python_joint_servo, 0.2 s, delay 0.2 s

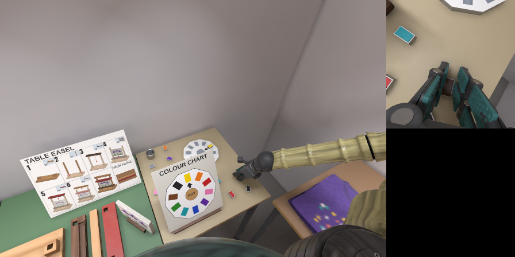R joints 95 84 39 120 45 30 38, 517 -466 34, 38 15 -91, 37 -93 0, 19. Torso joints 811. Base. Camera 125 -33 883, 66 -28 -69, -39 -92 0
arm.servo_j([1.666, 1.469, 0.679, 2.094, 0.781, 0.525, 0.658])
arm.gripper.move(0.019)
torso.move(0.811)
base.move(0.000, 0.000, 0.000)

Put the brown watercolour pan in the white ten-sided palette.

arm.servo_j([1.693, 1.459, 0.693, 2.104, 0.813, 0.564, 0.672])
arm.gripper.move(0.009)
